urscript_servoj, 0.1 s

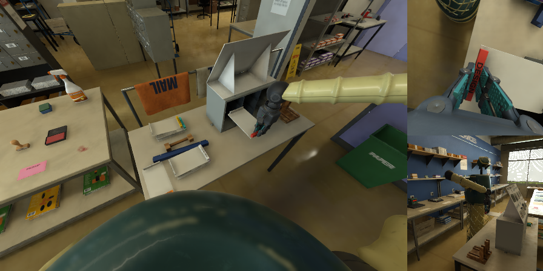R joints 120 49 50 120 -80 -67 -64, 633 -220 212, -1 0 -100, 81 59 -1, 13. Torso joints 764. Base. Head 8 51. Camera 126 9 766, 62 8 -78, 14 -99 0
servoj([2.0908, 0.8484, 0.8684, 2.0930, -1.4047, -1.1626, -1.1138])
rq_move(224)
set_torso([0.764])
set_base([0.000, 0.000, 0.0000])
set_head([0.1356, 0.8967])

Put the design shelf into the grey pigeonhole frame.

servoj([2.0869, 0.8330, 0.8713, 2.0789, -1.4035, -1.1541, -1.1125])
rq_move(255)
set_head([0.1376, 0.8966])
